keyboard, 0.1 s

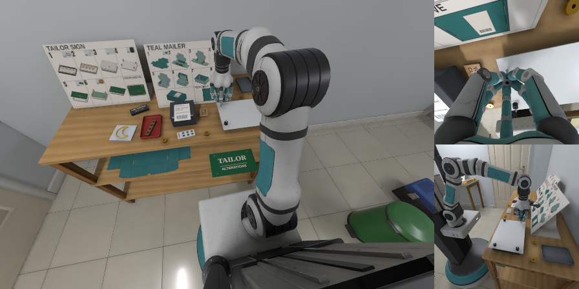R 21 478 617, 0 100 0, 56 0 -83, 13, tips 0 -14 146, 15 -5 146, 9 12 146, -8 11 146, -12 -4 147. Base. Head -11 55. Camera 1362, 0 82 57, 100 0 0

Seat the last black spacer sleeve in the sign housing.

> f3 x13
